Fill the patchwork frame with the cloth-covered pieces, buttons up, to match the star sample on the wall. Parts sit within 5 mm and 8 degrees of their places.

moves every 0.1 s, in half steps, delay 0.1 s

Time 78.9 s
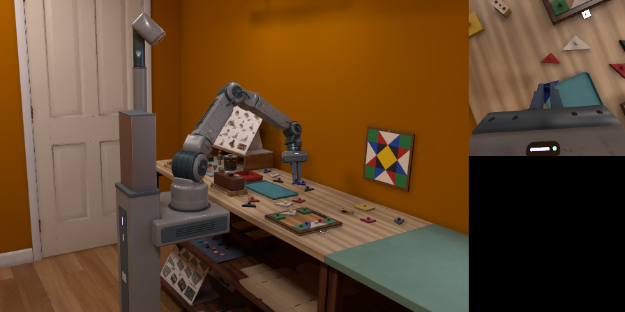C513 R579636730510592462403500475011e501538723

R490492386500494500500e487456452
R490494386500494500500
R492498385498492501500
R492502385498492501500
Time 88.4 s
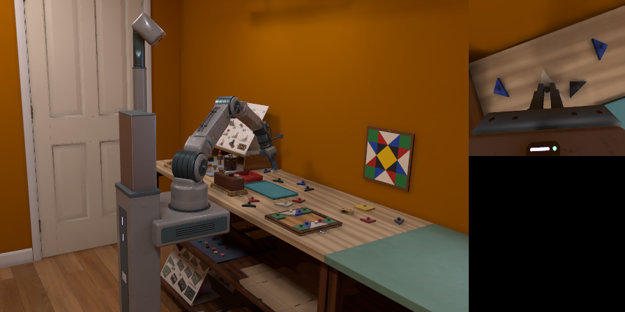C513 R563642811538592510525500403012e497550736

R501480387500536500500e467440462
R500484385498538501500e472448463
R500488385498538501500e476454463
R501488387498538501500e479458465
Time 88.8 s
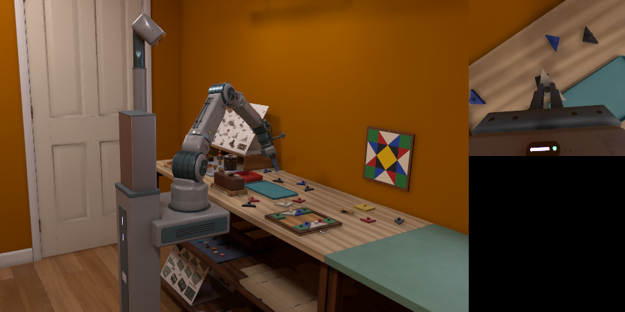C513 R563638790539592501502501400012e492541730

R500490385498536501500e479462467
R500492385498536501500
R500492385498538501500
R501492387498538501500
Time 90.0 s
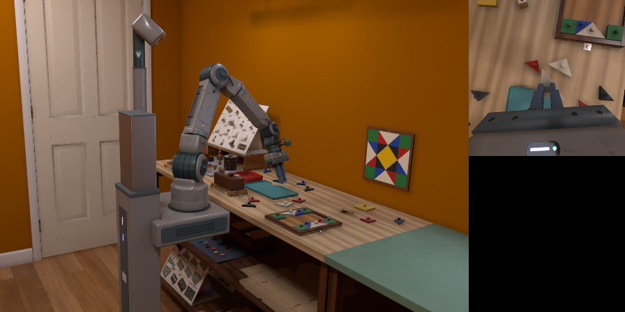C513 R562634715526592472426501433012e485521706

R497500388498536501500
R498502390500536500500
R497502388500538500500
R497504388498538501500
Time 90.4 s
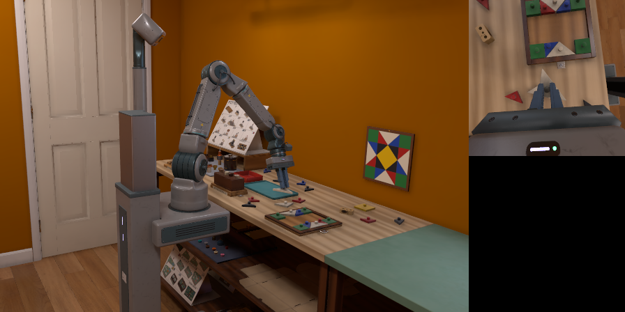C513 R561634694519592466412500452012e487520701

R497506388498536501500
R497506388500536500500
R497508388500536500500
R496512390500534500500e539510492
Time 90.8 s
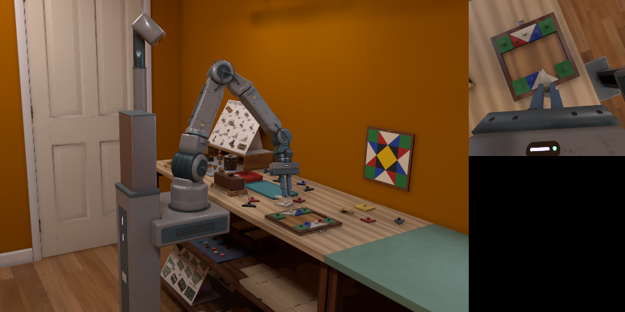C513 R560636667507592462402500481012e495520695

R498516398498528501500e544514493
R498520411498518499500e542514487
R499528435500510500500e541516490
R498534461500504500500e537518497
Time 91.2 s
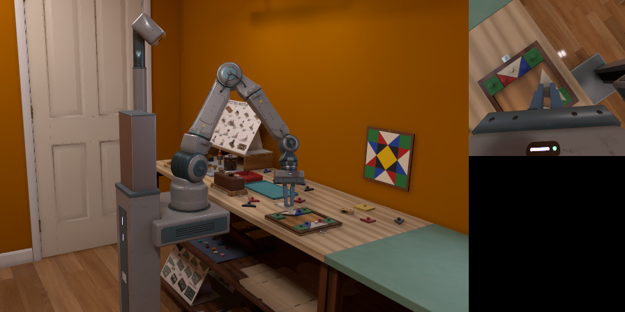C513 R559639648501592461400500497012e502522693

R501530483
R501522496
R500512500
hold
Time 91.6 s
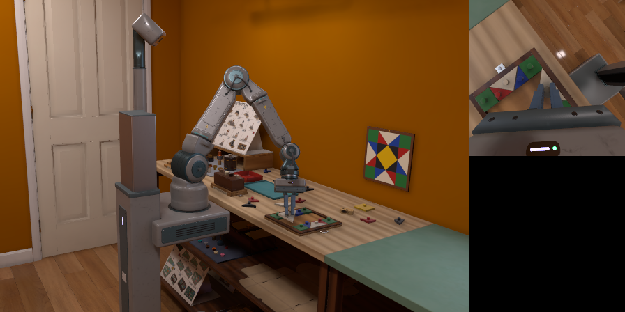C513 R559645643500592461400499499012e508526694

hold
R501500502
hold
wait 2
R500504500
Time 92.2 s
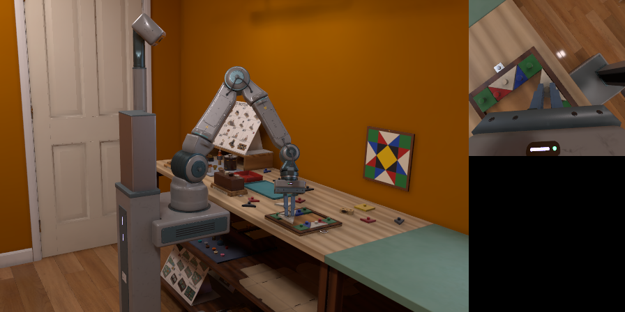C513 R559646643500592461400500499012e508526694

R501508502
R501510502
R500512500
R498510499
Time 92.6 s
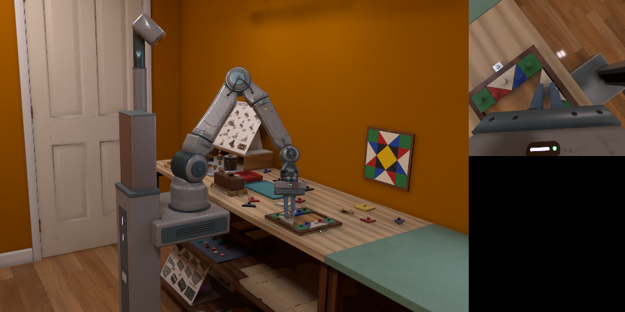C513 R560648643500592461400500499012e510527694

R498506499
R498504499
R498504499
R499506498
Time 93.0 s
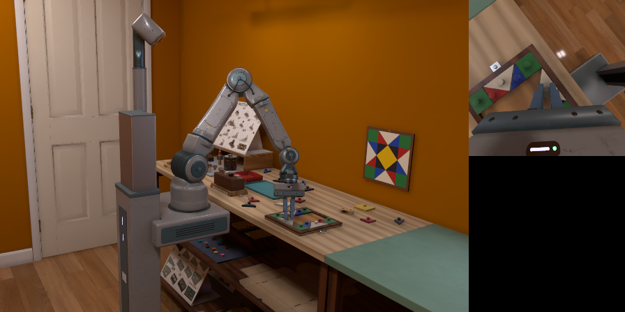C513 R559649643500592461400500499012e511527694

R500506500
R500504500
hold
hold
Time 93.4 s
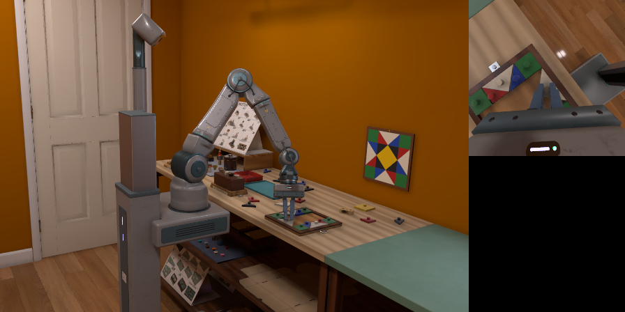C513 R559650643500592461400500499012e511527694

R500502500500502500510
R500502500500502500508
R500502500500500500500
hold
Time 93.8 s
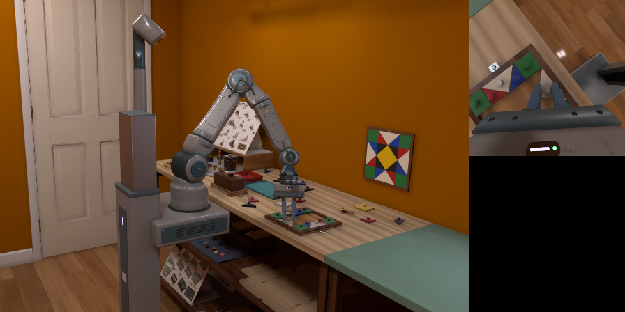C513 R559650643500592461400500500020e511528694

R498494501
R500484500
R499470504
R502458512
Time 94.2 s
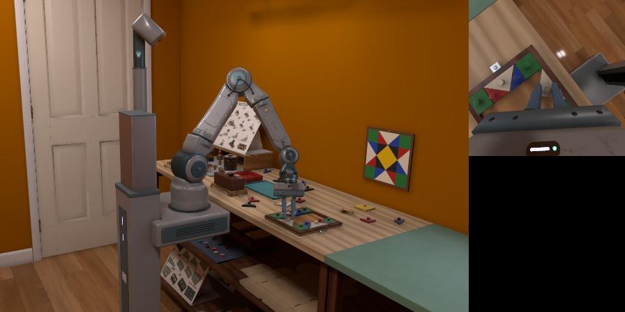C513 R559647643500592461400500500020e509526694

R502454533
R505456563500502500500
R506464588500502500508
R508474600500504500500e467500537
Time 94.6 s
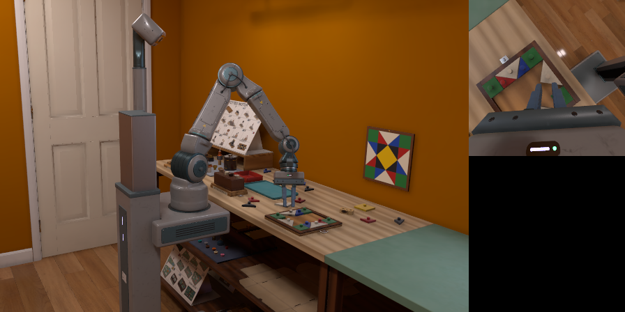C513 R560638655500592461400500500027e499522695

R507484605
R506492609
R505498607500502500500
R507504606500504500500
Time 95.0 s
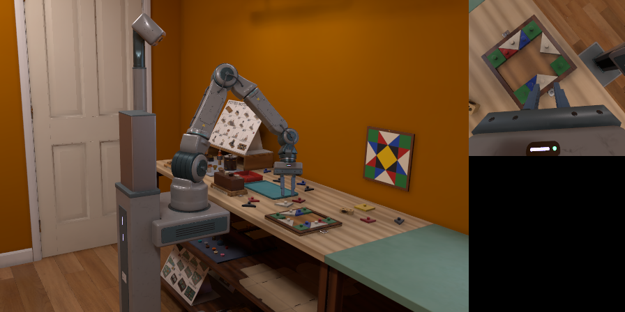C513 R561635678499592461400500502028e495524704

R507512605
R508520600501502502500
R505528584
R505534563500502500500e509532543
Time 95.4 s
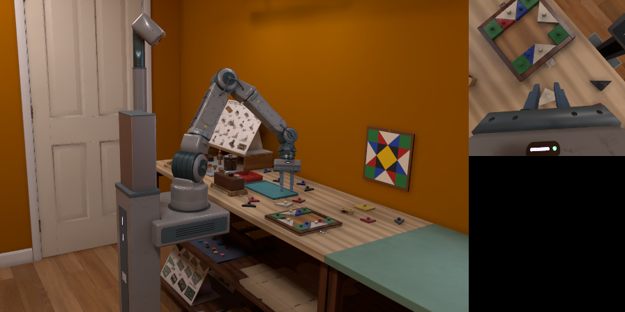C513 R563639699498592461400500504028e496530714

R503534537e509526535
R501528516e508516520
R499516504e506508506
R500506500e502502501
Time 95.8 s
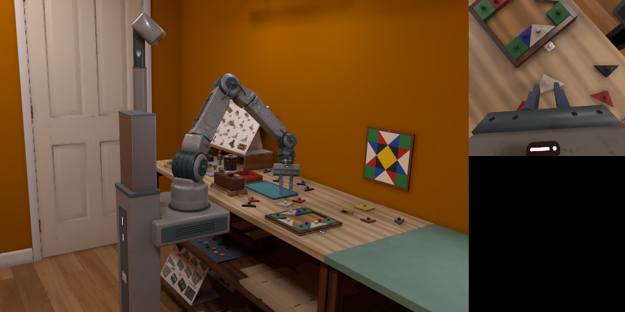C513 R563645704498592461400500505028e498534719

hold
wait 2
R500510494
R501522489
R500528487
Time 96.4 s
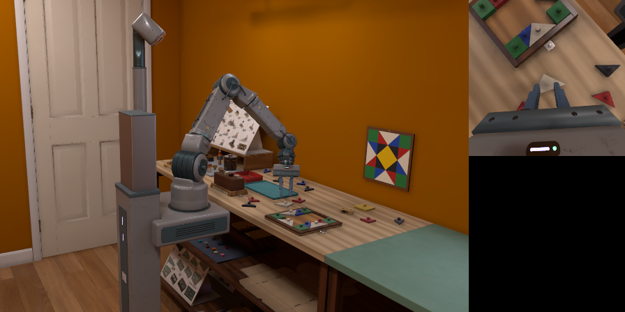C513 R563646703498592461400500505028e499535719

R498526488
R499518490
R500512494
hold
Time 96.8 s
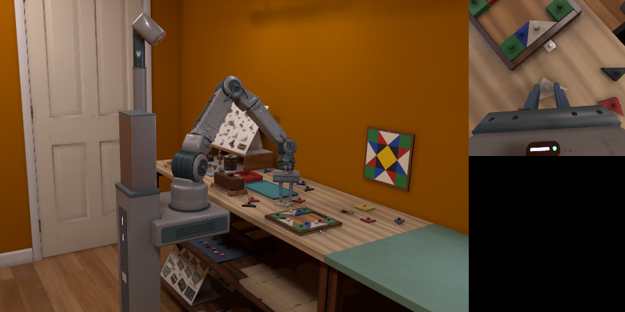C513 R563651701498592461400500505028e501536720

hold
R500500500500500500472
hold
hold
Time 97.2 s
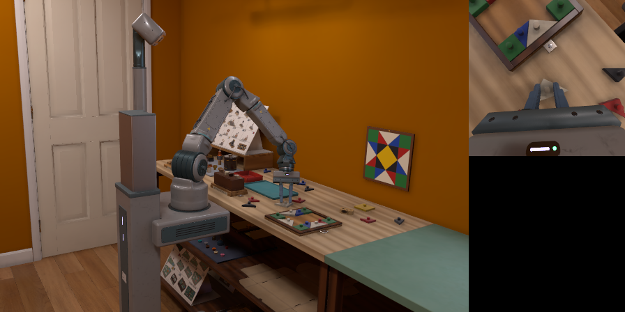C513 R563652701498592461400500505012e501536720

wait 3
R500490500
R499478498
R504464493500506500500
R508458485500514500500
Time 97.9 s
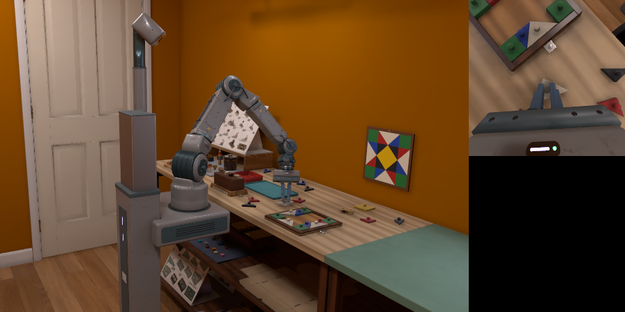C513 R563649701498592461400500505011e500535719

R514460477500526500500
R518466469500534500500e514502492
R522474464500538500500
R524478461500538500500
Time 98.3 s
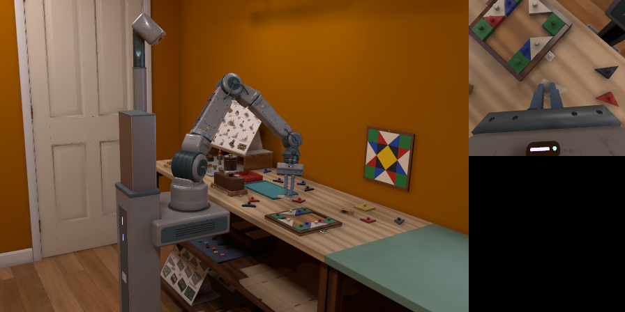C513 R566641696492592462402500522011e501533716

R526482456500538500500
R526486456500538500500
R526490456500538500500
R526490456500538500500
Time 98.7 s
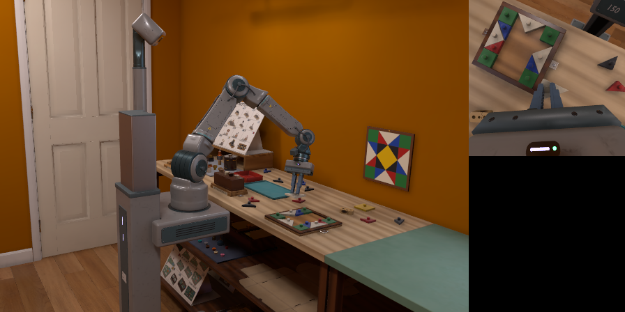C513 R571637687481592466412500548011e508536714

R528492456500538500500
R529496458500538500500
R529498458500538500500e546528486
R528500456500540500500
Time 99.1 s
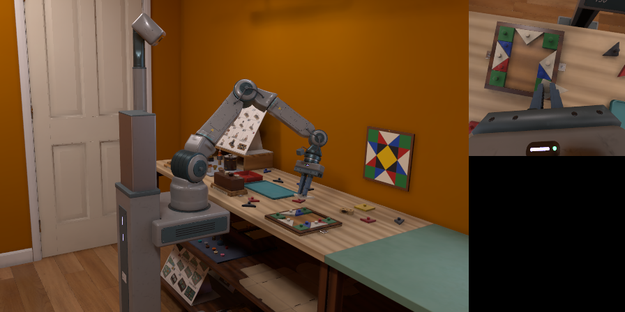C513 R578636677471592473432500573011e520541709

R529504458500540500500
R529508458500538500500
R526512461500536500500
R524518463499532498500
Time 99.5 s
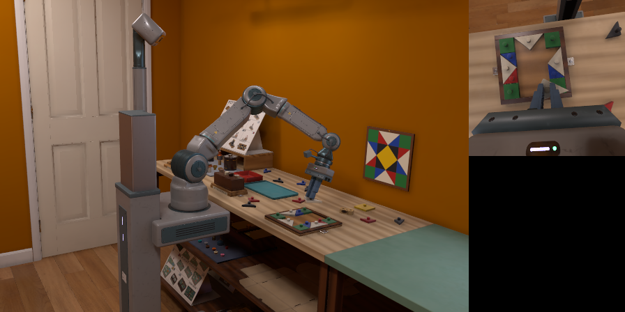C513 R583636669465592481453500588011e527546705

R518530471499524498500
R513540481500516500500
R508536491
R503524497
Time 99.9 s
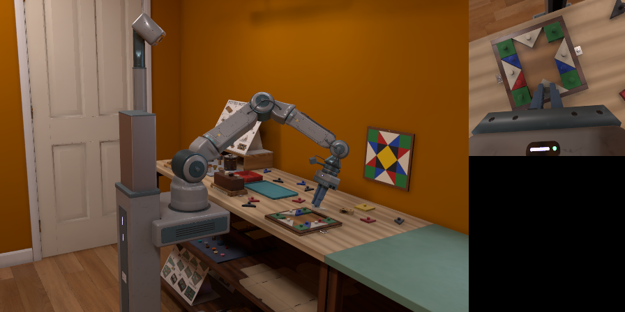C513 R587643663462592488471500596011e536553701

R498512501
R498506501
hold
hold
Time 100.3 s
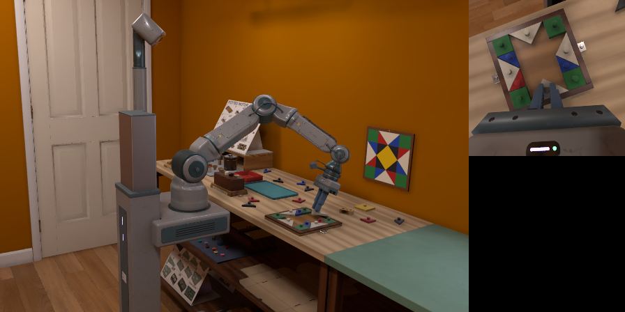C513 R587646663463592488471500596011e536554701

hold
R500504500
R501508502e504508505
R501512502e504510507
R500512500e503508503
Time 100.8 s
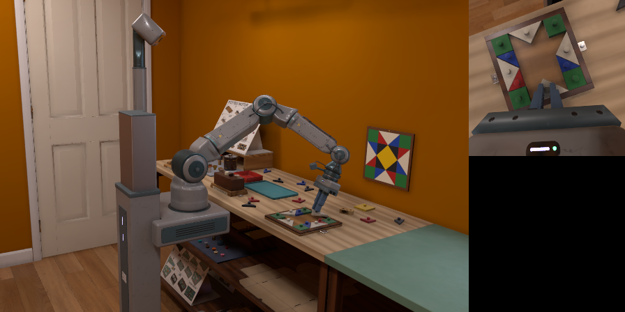C513 R587647663463592488471500596011e537555702

R502508499e504506501
R502506501
R502504501
R501504502
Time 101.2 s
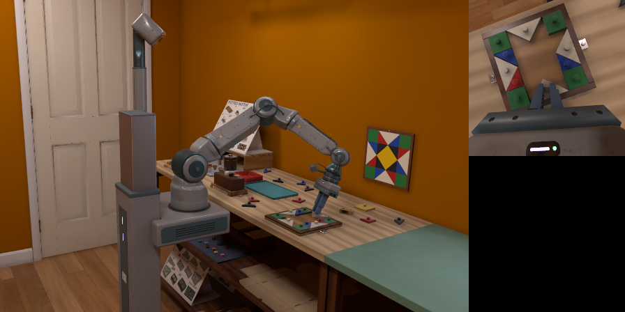C513 R588649663463592488471500596011e537556702

R500504500
R500506500
hold
hold
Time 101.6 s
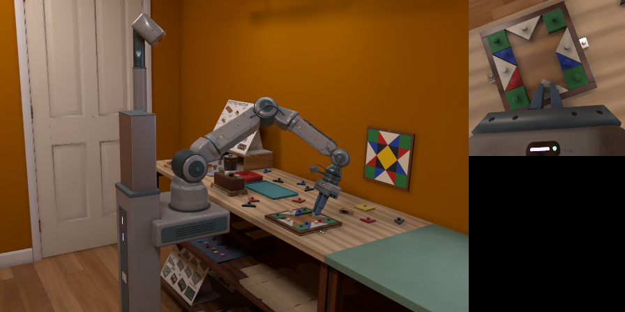C513 R588650663463592488471500596011e538556702

R500504500500500500510
R500504500500500500508
hold
hold
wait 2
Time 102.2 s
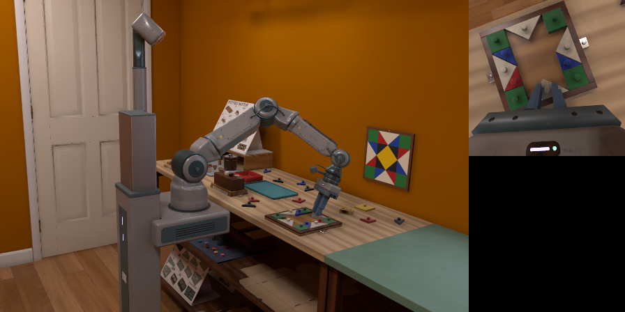C513 R588650663462592488471500596019e538557702

R500492500
R500482500
R500468506
R498456515
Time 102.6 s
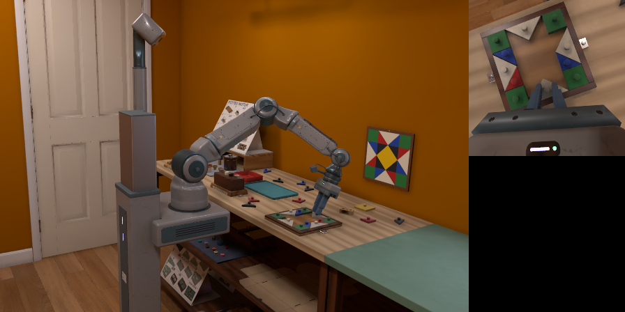C513 R588648663463592488471500596019e537556702

R495452539
R492456569500498500500
R487466596500496500508e460484541
R486476607500496500500e462492547
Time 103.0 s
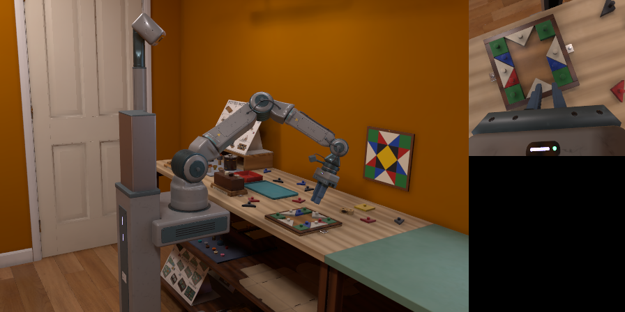C513 R587638674463592488470500595019e530550707

R486488611500496500500e466498546
R486496611500496500500e471502542
R485506609500496500500e477510541
R486514605500496500500e481516539
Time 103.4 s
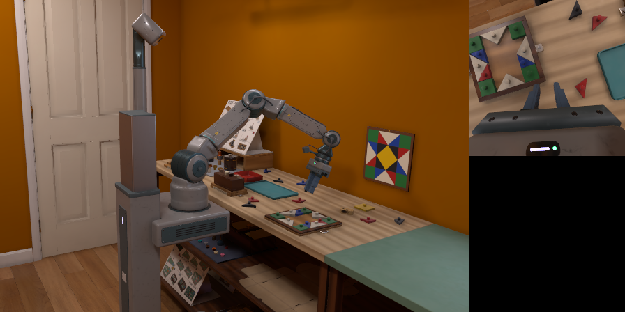C513 R584636698463592487467501594027e523550716

R488524591
R490534570501498502500
R494534544
R498530520
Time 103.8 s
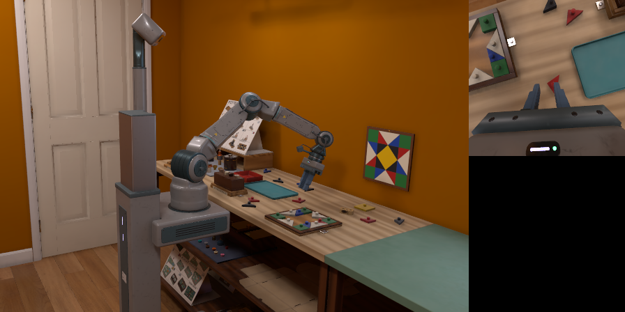C513 R582642715463592486465500594027e522555722

R500518506
hold
hold
hold
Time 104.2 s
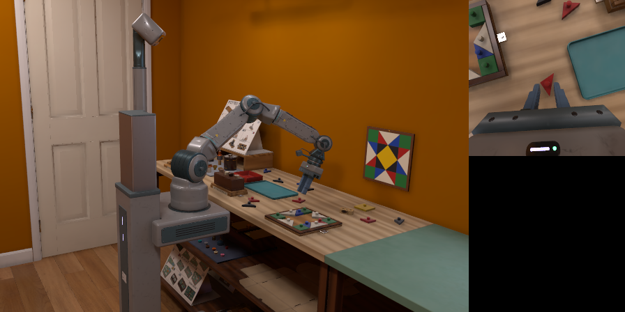C513 R581645717463592486465500594027e522556723

R497510497
R494520494
R490528495500498500500
R490526495
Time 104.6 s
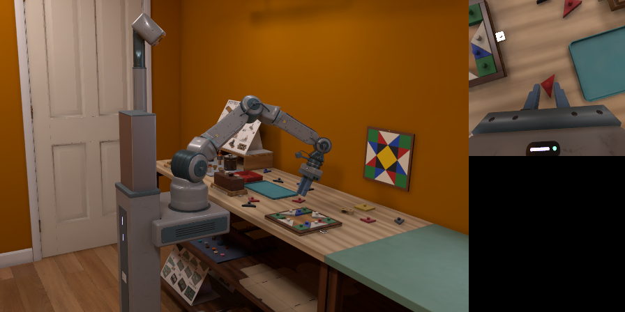C513 R580648716463592486464500593027e522557723

R493520496
R495512497
R498506499
hold
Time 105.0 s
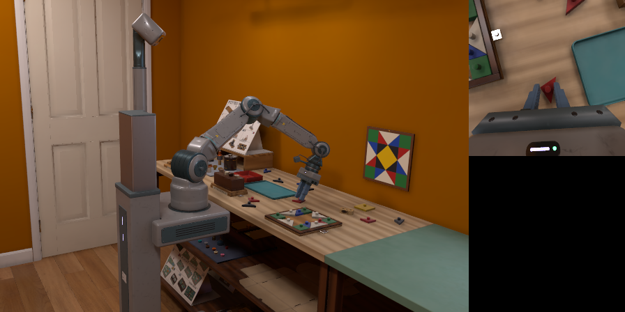C513 R579652715463592486464500593027e522557724

hold
R500500500500500500472
hold
hold
hold
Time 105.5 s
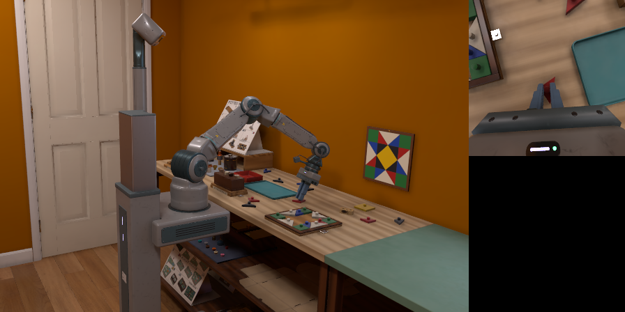C513 R579652715463592486464500593012e522557724

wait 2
R500490500
R499476498
R497462490502502499500e486480496
R491454478500504500500
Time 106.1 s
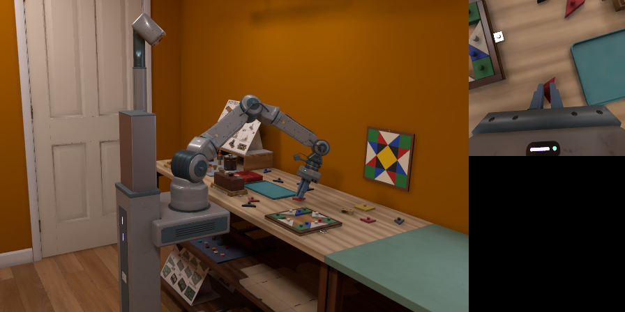C513 R579648715463592486464500593012e522556723

R482450455500510500500
R474450428500514500500
R468458409500516500500
R464470402498518501500
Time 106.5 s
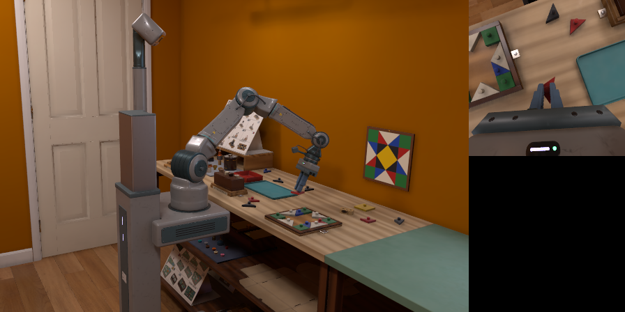C513 R574637701463592490473500596012e517545717

R461482401498518501500
R461488401500518500500e494472466
R463496398500516500500
R463504400499516502500
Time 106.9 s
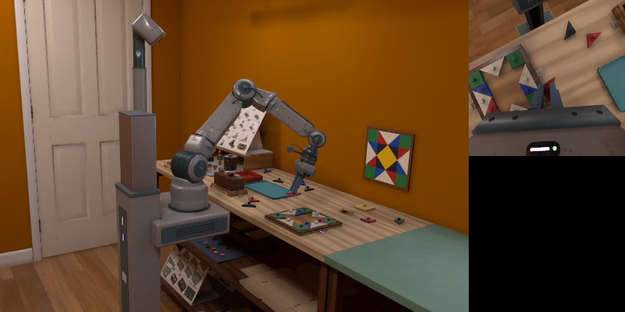C513 R566635682462592495485500599012e515539711

R467516406498516501500
R471526417500514500500
R479538444500510500500
R489544470
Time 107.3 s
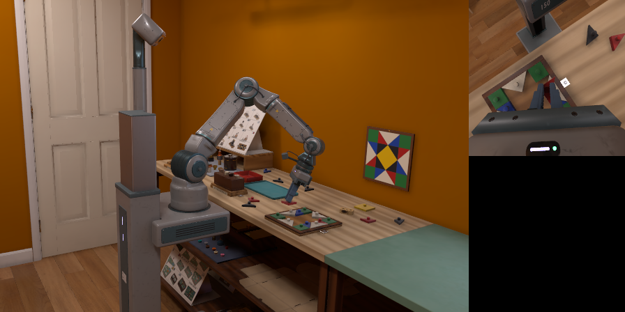C513 R559640663461592499496499600012e520537702

R497536489e521520508
R499522496
R500512500
hold
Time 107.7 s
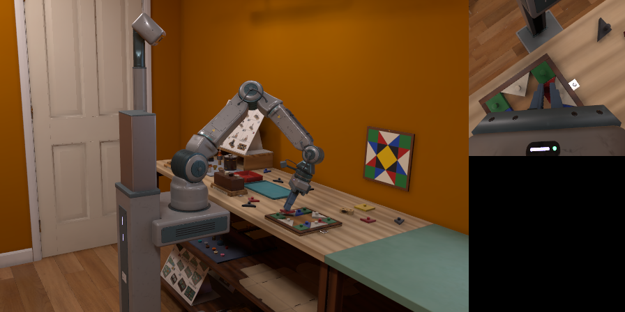C513 R558646661461592499496500600012e523540703

R500502500
hold
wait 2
R500504500
R502508499500502500500
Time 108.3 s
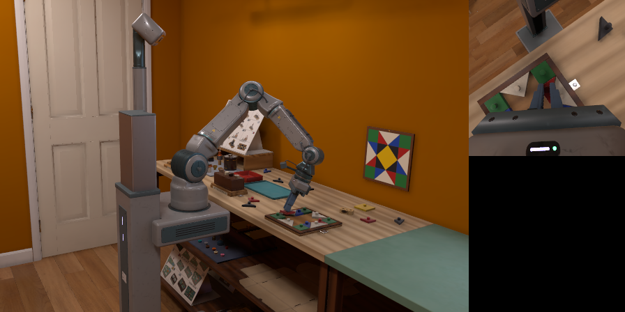C513 R559646661461592499496500600012e523540704

R502510499
R500510500
R497508503
R495506504
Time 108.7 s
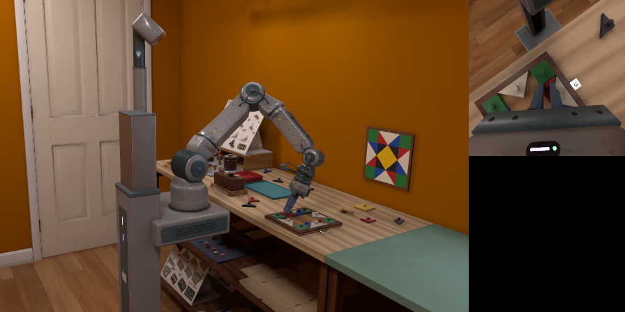C513 R559648661461592499497500600012e524541704

R497504503
R497504503
R499506502
R498506501
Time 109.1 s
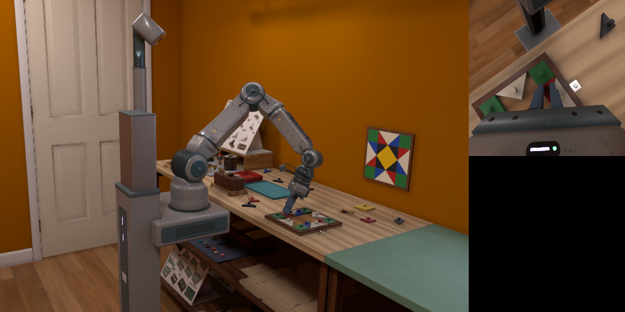C513 R558649662461592499497500600012e524542704

R500504500
hold
hold
R500502500500500500510
R500502500500500500508
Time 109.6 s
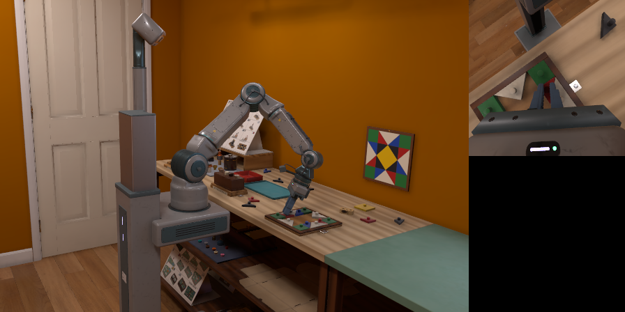C513 R558650662461592499497500600012e525542704

hold
hold
R500494500
R500484500
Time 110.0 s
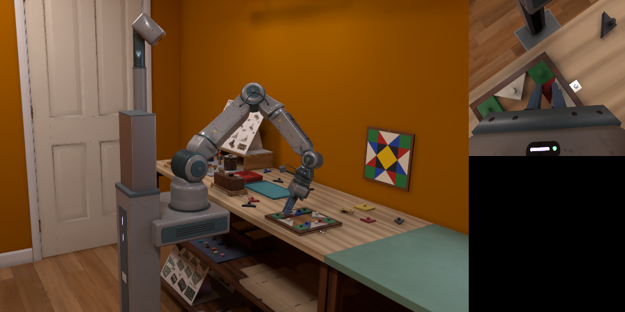C513 R558650662461592499497500600020e525542704

R497470503
R495458510
R486454529
R471456555
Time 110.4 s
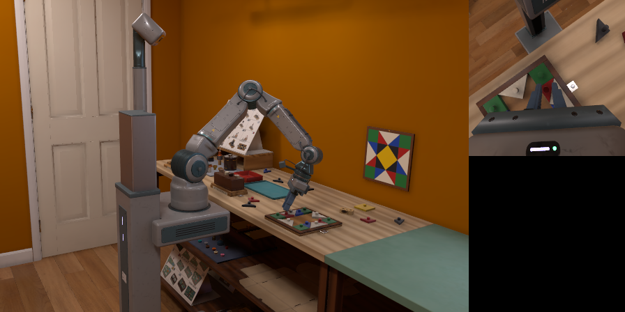C513 R557644663461592499497500600020e521539704

R458464575500502500508e430466525
R453472587e427470528
R451482592
R449490595500502500500
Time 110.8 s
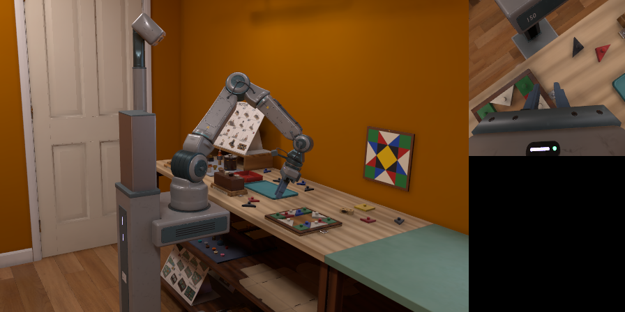C513 R550637678461592499498500600028e507531708

R449498595
R449504595e446492521
R453510592501502502500e453498525
R455518587e461502524
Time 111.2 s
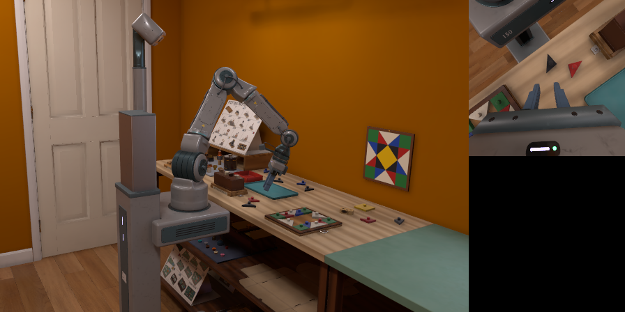C513 R538636700461592499499500600028e491527713

R461526572e474506525
R470534553
R483534532
R492528515
